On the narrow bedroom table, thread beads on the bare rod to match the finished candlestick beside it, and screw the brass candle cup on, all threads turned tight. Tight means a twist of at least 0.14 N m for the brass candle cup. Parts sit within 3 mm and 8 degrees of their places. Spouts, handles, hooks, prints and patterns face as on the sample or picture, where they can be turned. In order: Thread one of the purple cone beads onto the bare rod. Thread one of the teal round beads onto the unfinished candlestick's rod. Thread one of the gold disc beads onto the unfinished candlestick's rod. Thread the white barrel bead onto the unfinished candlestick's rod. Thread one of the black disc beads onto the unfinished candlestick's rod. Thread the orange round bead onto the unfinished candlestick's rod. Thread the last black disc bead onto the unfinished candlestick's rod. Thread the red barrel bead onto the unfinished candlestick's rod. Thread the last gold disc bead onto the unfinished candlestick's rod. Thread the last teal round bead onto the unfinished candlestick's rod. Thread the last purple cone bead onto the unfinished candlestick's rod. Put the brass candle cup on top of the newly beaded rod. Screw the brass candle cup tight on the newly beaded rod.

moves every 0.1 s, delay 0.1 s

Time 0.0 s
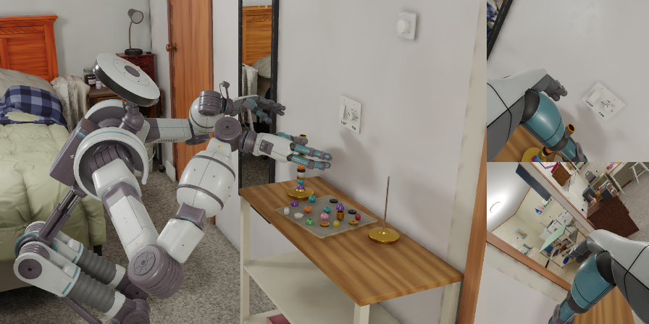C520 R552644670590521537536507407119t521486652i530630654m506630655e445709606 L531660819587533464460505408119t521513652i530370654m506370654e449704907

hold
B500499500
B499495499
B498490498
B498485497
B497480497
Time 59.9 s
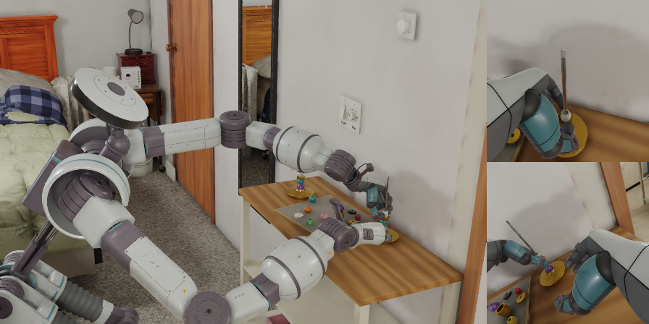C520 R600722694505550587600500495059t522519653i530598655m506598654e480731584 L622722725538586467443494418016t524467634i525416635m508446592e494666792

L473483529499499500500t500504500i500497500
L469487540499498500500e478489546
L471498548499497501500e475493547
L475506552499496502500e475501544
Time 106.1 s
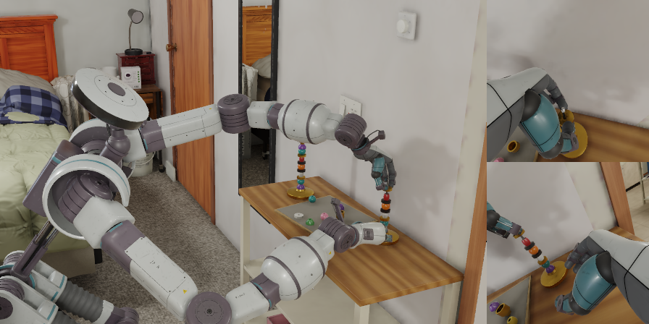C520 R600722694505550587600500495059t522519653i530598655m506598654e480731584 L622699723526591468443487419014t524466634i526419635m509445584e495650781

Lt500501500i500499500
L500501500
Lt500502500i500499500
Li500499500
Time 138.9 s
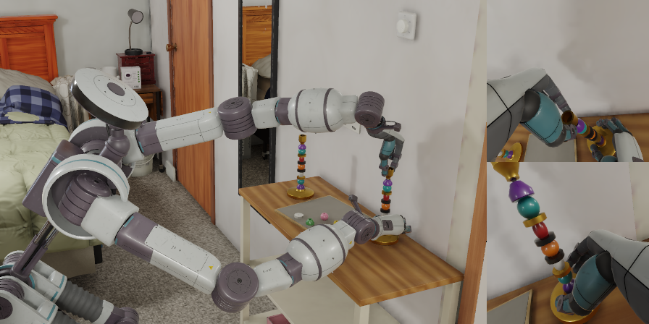C520 R623732724510556582599487496059t521519653i530598655m506598654e497729619 L621679724500600500434500425012t521465653i523421655m509444579e497644747

R501501500500500500500t492495500 L501500500t503488498
hold
Rt493495500
hold
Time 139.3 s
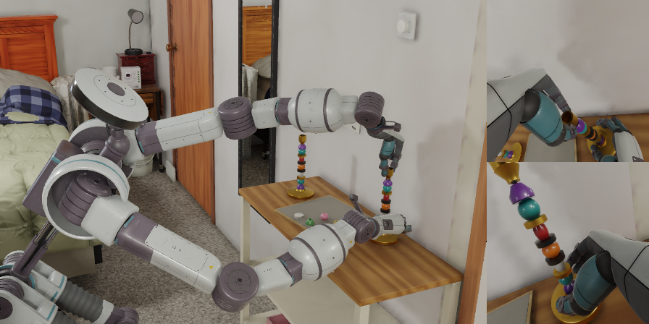C520 R624731725510556582599488496061t519517653i530598655m506598654e497728619 L621679724500600500434500425012t521465653i523421655m509444579e497644747

Rt495497500
Rt496497500
R500504499t496498500
R500507500t497498500
R500508500
R500508500t497498499
hold
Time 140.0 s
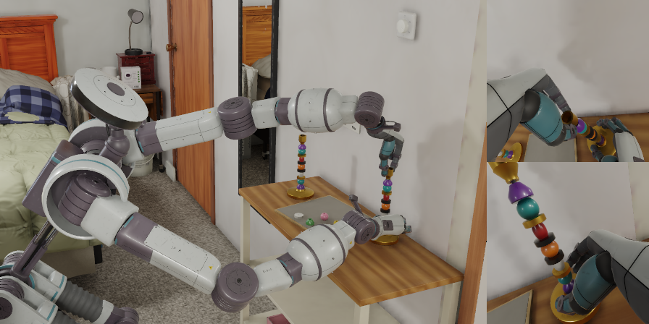C520 R623732724510556582599488496060t521518654i530598655m506598654e497729619 L621679724500600500434500425011t521464653i523421655m509444579e497644747

Rt496498499
Rm500499500
Rt496499500 Lt501493498i501507498m500500501
Lt500504500i500496500m500500503
Lt500505500i500495500m500500504
hold
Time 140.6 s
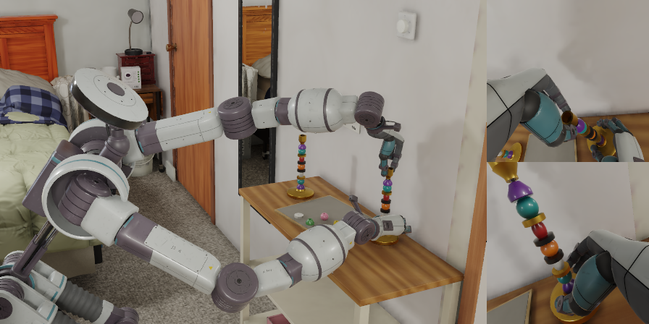C520 R623732724510556582599488496060t522517653i530598655m506598654e497729619 L621679724500600500433500425016t521467653i523417655m509445582e497644747

Rt495500500 Lm500500503
Rm499499500 L501501500
Lt500499500i500501500m500500502
Rt495500500 Lt501495499i501506499
Lt501488498i501512498m500500502
Lt502484497i502516497
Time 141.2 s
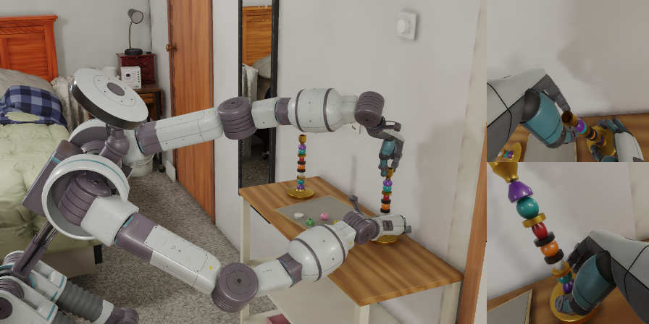C520 R623732724510556582599488496060t521518653i530598655m506598654e497729619 L621679724500600500434500425014t521466653i524419654m509445585e497644747

Lt498486498i502515497
Rt495501500 Lt497486497i503514496
Rm500498500 Lt497485497i504515496
Lt497485497i505515496
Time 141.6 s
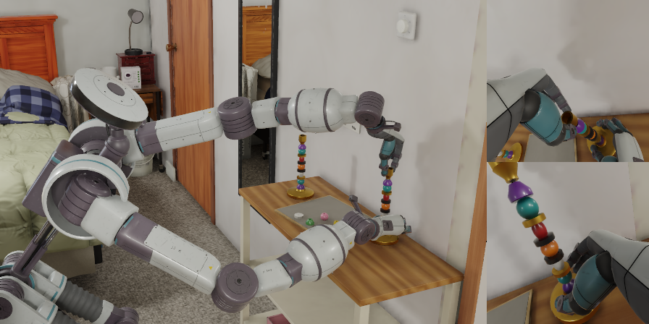C520 R623732724510556582599488496060t521518654i530598655m506598654e497729619 L621679723500600500434500425011t518464653i525421655m509445586e497644746

Lt497484497i505516496m500500501
Rt495501499 Lt498483497i504517495
Lt499482498i503517496
Lt501482498i501517496
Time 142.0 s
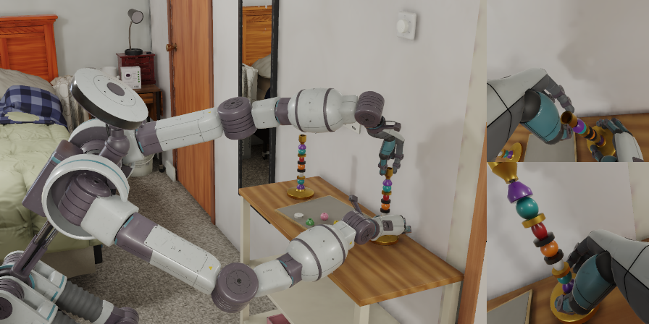C520 R623732724510556582599488496060t521518653i530598655m506598655e497729619 L621679723500600500434500425006t510460653i534424655m509445587e497644746

Rt495502499 Lt503483498
Lt497498500i503502499
Lt496501500i504500499
Lt496503500i504498499
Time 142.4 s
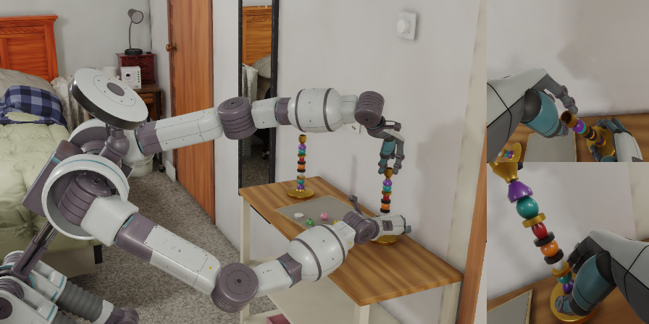C520 R623732724510556582599488496060t521517653i530598655m506598655e497729619 L621679723500600500434500425000t503456653i539428655m509445587e497644746

Lt501505500i500495500
Rt495503500 Lt508509500i492491500
Lt515510500i486491500
Lt516508500i485493500
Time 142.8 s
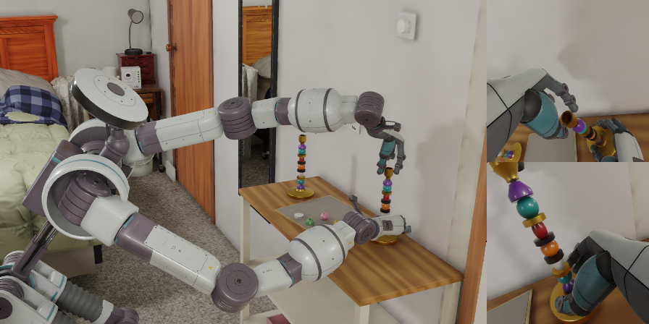C520 R623732724510556582599488496060t521518653i530598655m506598655e497729619 L621679724500600500434500425010t507463653i536421654m509445587e497644747

Lt511501500i490500500
Lt506492499i496508499
Rt495503500 Lt503485497i500515497
Lt499485497i502516497
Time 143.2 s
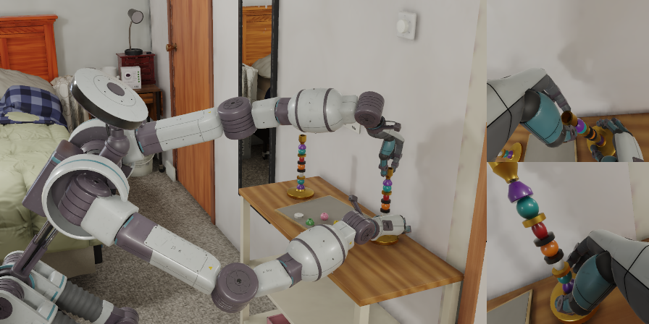C520 R623732724510556582599488496060t521518653i530598655m506598655e497729619 L621679724500600500434500425012t520465653i524419654m509445587e497644747

Rm500497500
Rt495503499m500497499 Lt498486497i504515496
Lt498485497i505515496
Rm499497499 Lt497484497i505516496
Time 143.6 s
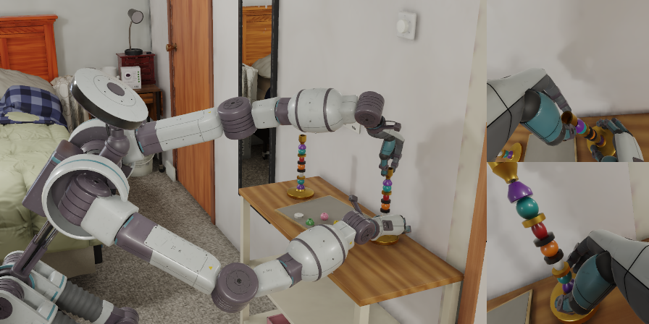C520 R623732724510556582599488496059t521518653i530598655m506598655e497729619 L621679724500600500434500425011t518464653i526421655m509445587e497644747

Lt497483497i504516496
Lt498482497i503517495
Rt495504500 Lt500482498i502517496
Lt502482498i501517495
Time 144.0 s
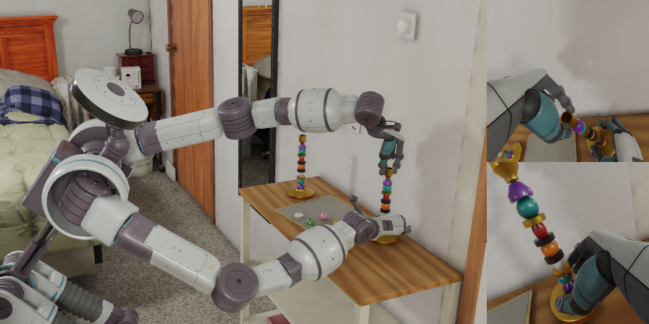C520 R623732724510556582599488496059t521518653i530598655m506597654e497729619 L621679723500600500434500425005t508459653i534424655m509445587e497644746

Rt495504499 Lt497497500i504504500
Rt495504499m500498500 Lt497500500i504501500
Lt496502500i504498500
Lt499503500i502497499
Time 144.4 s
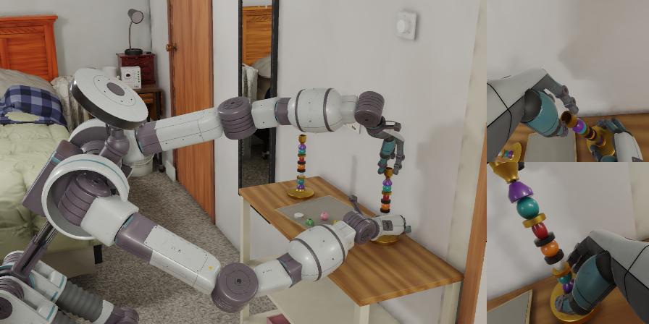C520 R623732724510556582599488496059t521518653i530598655m506597654e497729619 L621679723500600500434500425000t503457653i540428655m509445587e497644747

Lt505507500i496493500
Rt495505499 Lt513510500i488491500
Lt516510500i484492500
Lt513505500i487497500
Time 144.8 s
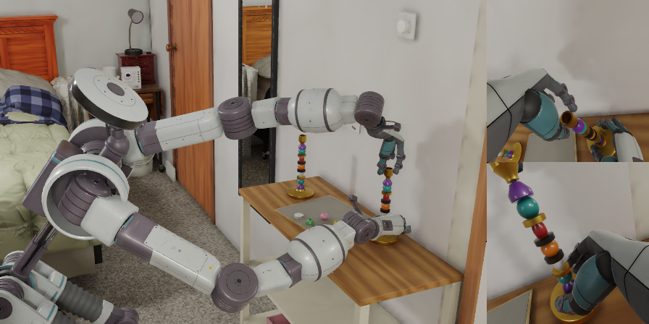C520 R623732724510556582599488496059t521518653i530598655m506597654e497729619 L621679724500600500434500425015t514466654i530418655m509445587e497644747

Lt508496499i494505499
Lt504487498i499512498
Lt502484497i501515497
Lt498486497i502515496
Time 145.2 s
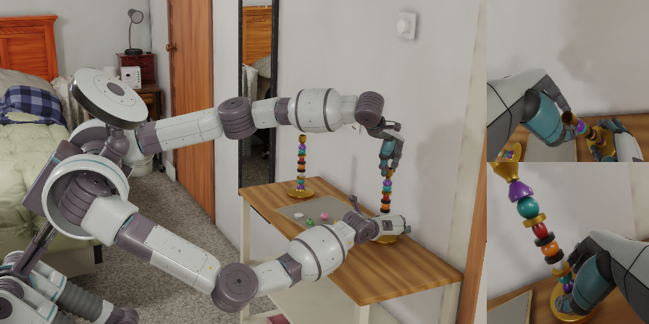C520 R623732724510556582599488496059t521518653i530598655m506597654e497729619 L621679724500600500434500425012t521464653i524420655m509445587e497644747

Lt498486497i503515496
Lt497485497i504515496
Rt495506499 Lt497484497i505516496
Lt497483497i505516496
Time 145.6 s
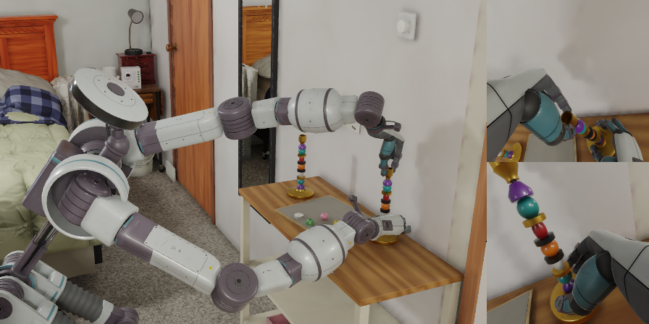C520 R623732724510556582599488496059t521518653i530598655m506597654e497729619 L621679723500600500434500425010t516463653i526421655m509445587e497644746

Lt498483497i505517495
Lt500482497i503517495
Lt502482498i501517495
Li499516496
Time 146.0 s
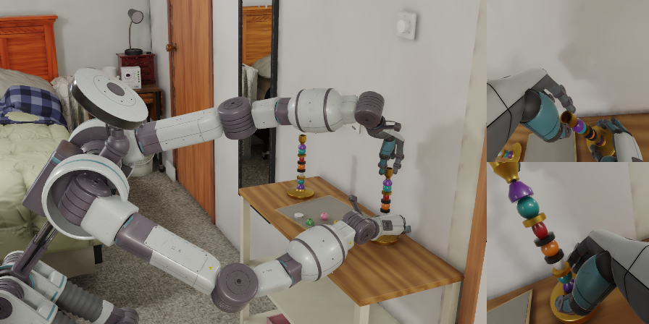C520 R623732725510556582599487496059t521518653i530598655m506598654e497729619 L621679723500600500433500425003t507458653i536425655m509445587e497644746

Lt497499500i503502500
Lt495502500i504499500
Rt495506500m500498500 Lt496503500
Lt502506500i499495500
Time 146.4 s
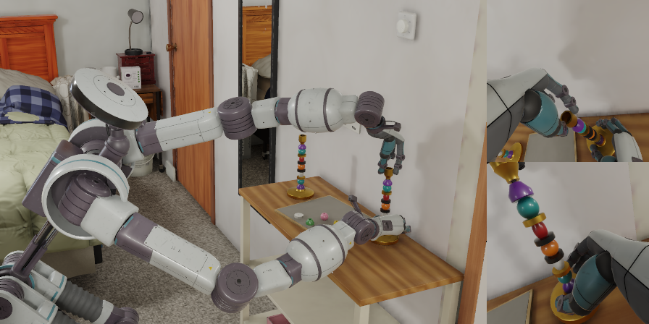C520 R623732725510556582599487496059t521518653i530598655m506598655e497729619 L621679724500600500434500425002t501458653i542427655m509445587e497644747

Lt510509500i491491500
Lt516510500i485491500
Rt495505499 Lt515508500i485494500
Lt509500499i491501499
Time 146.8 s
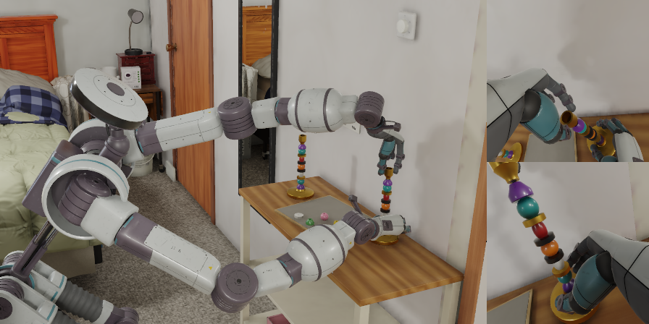C520 R623732724510556582599488496059t521519654i530598655m506598655e497729619 L621679724500600500434500425015t514466653i529418655m509445587e497644747

Lt505491498i497510498
Rm499497500 Lt503484497i501515497
Rt495505499 Lt499486498i502516497
Li503515496
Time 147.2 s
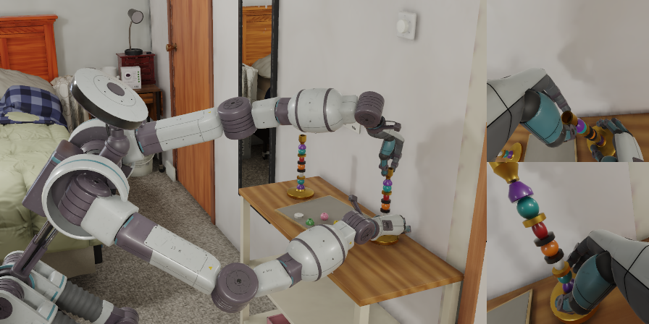C520 R623732724510556582599488496059t521519653i530598655m506598655e497729619 L621679724500600500434500425011t520464653i523420655m509445587e497644747

Rt495505499 Lt498486497i504515496
Lt498485497i505516496
Lt497484497i505516496
Rm500497499 Lt498483497i505517495
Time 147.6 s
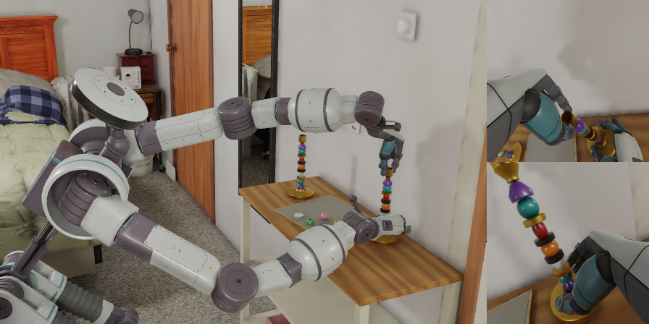C520 R623732725510556582599487496059t521518653i530598655m506598655e497729619 L621679724500600500434500425009t515462653i528421655m509445587e497644746

Lt499483497i503518495
Lt501483498i501518495
Lt503484499i499517496
Lt497498501i503504500
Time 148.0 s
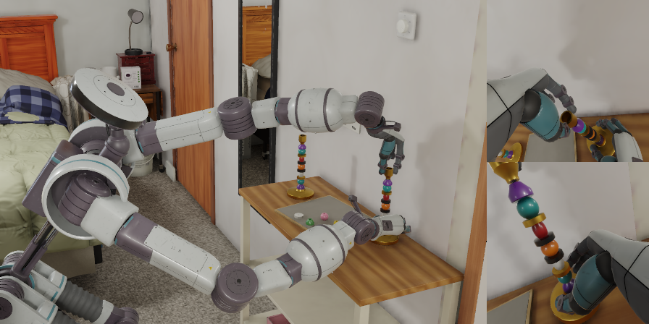C520 R623732725510556582599488496059t521519653i530598655m506598655e497729619 L621679723500600500434500425001t506457653i537426655m509445587e497644746

Lt496501500i504500499
Rt495504499 Lt496503500i504498499
Lt499505500i500496500
Lt506508500i493492500
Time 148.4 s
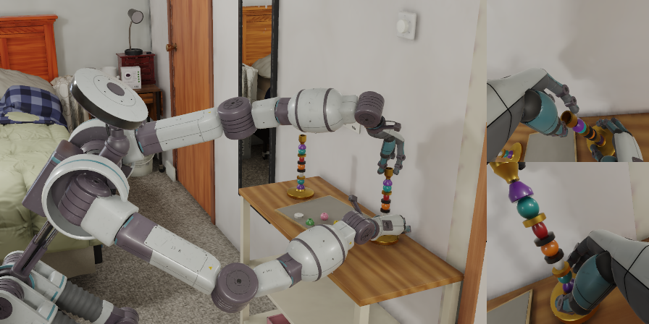C520 R623732725510556582599488496059t521518653i530598655m506598654e497729619 L621679724500600500434500425002t501458653i542427654m509445587e497644747

Lt514510500i487491500
Rm499498500 Lt517509500i485493500
Lt512503499i489498500
Lt507494499i495507499
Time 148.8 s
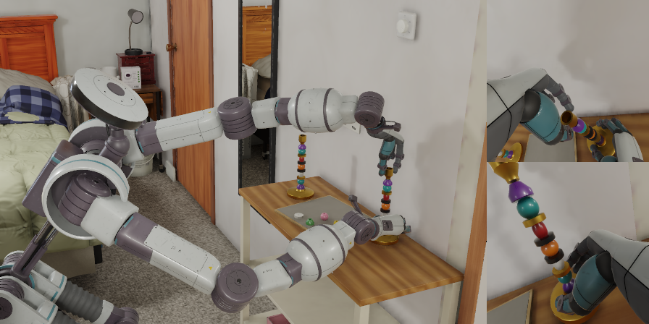C520 R623732725510556582599488496059t521518653i530598655m506598654e497729619 L621679724500600500434500425017t517468654i527417655m509445587e497644747

Lt503486497i499514497
L501502500t502485497i501516497
Lt498487497i502515496
Lt498487497i504515496
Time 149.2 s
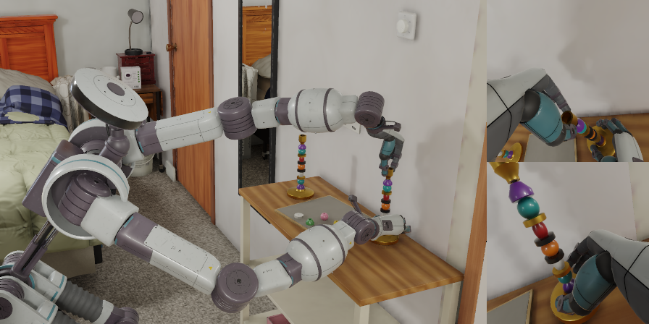C520 R623732725510556582599487496059t521518653i530598655m506598654e497729619 L621679724500600500434500425011t521464653i523420655m509445587e497644747

Lt497486497i505516496
Lt496485497i505516496
Lt497483497i505517495
Lt497483497i504517495
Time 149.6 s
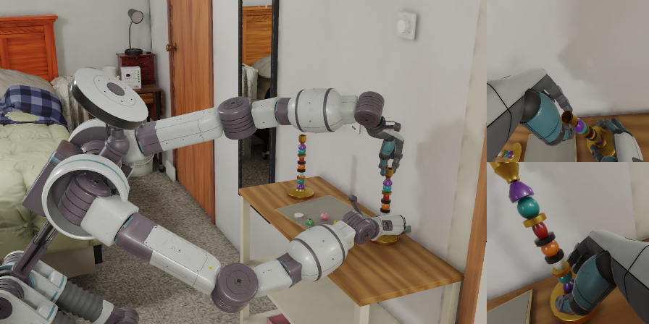C520 R623732725510556582599487496059t521518653i530598655m506598654e497729619 L621679724500600500434500425009t514462653i529421655m509445587e497644747

Rt496505499 Lt500482498i503518495
Lt502483499i501518496
hold
Lt497500500i503501500
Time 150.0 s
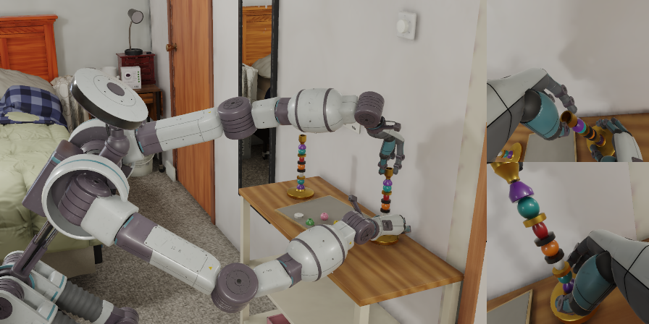C520 R623732725510556582599487496059t521519653i530598655m506598655e497729619 L621679723500600500433500425000t506455653i539428655m509445587e497644747

Lt495504500i503498500
Rt496504500m500498499 Lt497505500i502497499
Lt503508500i497494499
Lt511510500i490491500
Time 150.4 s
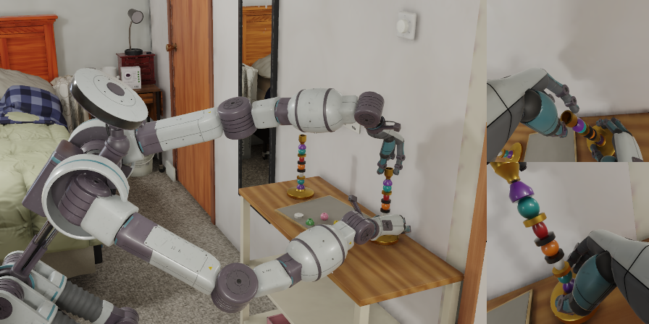C520 R623732725510556582599487496058t521519653i530598655m506598654e497729619 L621679724500600500434500425003t502458653i542426655m509445587e497644747

Lt516510500i484491500
Lt514505500i486496500
Rm499498500 Lt509497499i493503499
Rt496503499 Lt504489498i498511498
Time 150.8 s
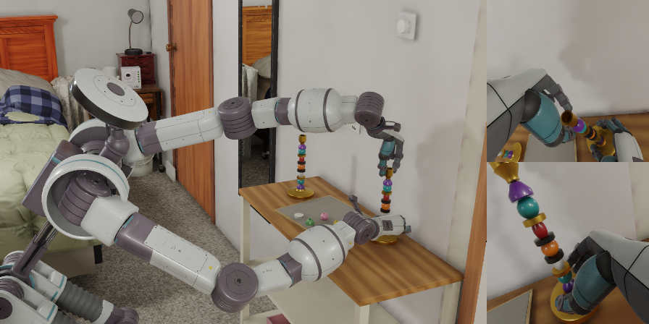C520 R623732725510556582599488496058t521519653i530598655m506598654e497729619 L621679724500600500434500425017t519468653i525417654m509445587e497644747

Lt503485497i501515497
Lt499486497i502516497
Lt498487497
Rt497503500 Lt497486497i504515496
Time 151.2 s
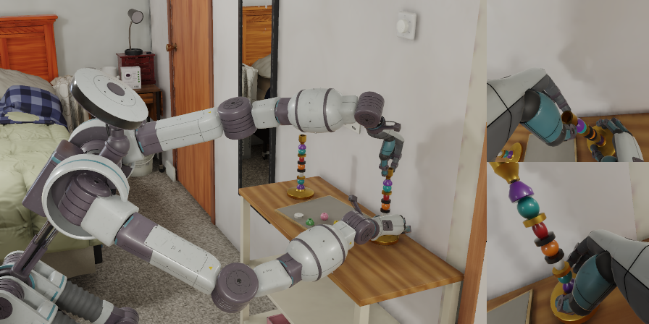C520 R623732725510556582599487496058t521519653i530598655m506597654e497729619 L621679724500600500434500425011t520464653i524420655m509445587e497644747

Lt497485497i505516496
Lt497484497i506516495
Rm500498501 Lt498483497i505517495
Lt499482498i503517496
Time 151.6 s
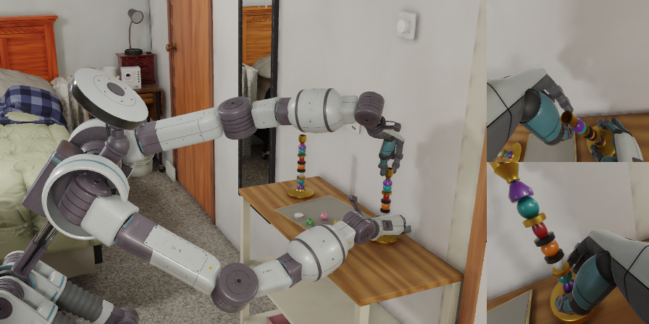C520 R623732725510556582599487496058t521519653i530598655m506597654e497729619 L621679723500600500434500425007t512461653i531422655m509445587e497644747

Li501517496
Rm499499500 Lt503484499i498517496
Rt496503500 Lt497499500i502503499
Lt496502500i504500499
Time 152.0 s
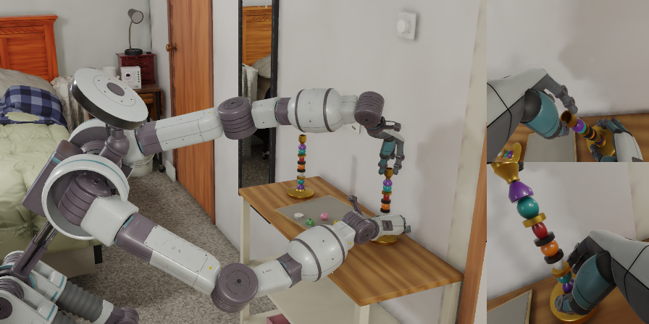C520 R623732724511556582599487496058t522519653i530598655m506597655e497729619 L621679723500600500433500425000t505455653i538427655m509445587e497644747

Rm499500500 Lt496503500i504499499
Lt500505500i500496500
Rt497502499 Lt508509500i492492500
Lt515510500i486490500
